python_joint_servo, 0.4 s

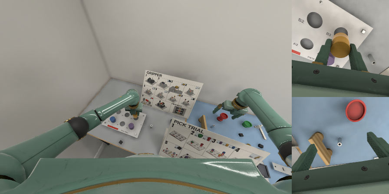R joints 21 49 -15 66 82 -98 42, 402 -534 132, 0 1 -100, -35 -94 -1, 110. L joints 39 12 -61 73 69 -103 77, 427 80 93, 0 1 -100, -8 -100 -1, 38. Torso joints 510. Base. Head 0 53. Camera 97 0 738, 60 0 -80, 0 -100 0
right.servo_j([0.358, 0.851, -0.268, 1.148, 1.432, -1.717, 0.731])
right.gripper.move(0.110)
left.servo_j([0.672, 0.210, -1.063, 1.270, 1.209, -1.798, 1.346])
left.gripper.move(0.038)
torso.move(0.510)
base.move(0.000, 0.000, 0.000)
head.move(0.002, 0.926)

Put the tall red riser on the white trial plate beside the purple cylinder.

right.servo_j([0.353, 0.853, -0.264, 1.150, 1.424, -1.703, 0.723])
left.servo_j([0.673, 0.221, -1.057, 1.287, 1.222, -1.815, 1.358])
left.gripper.move(0.027)
head.move(0.003, 0.925)
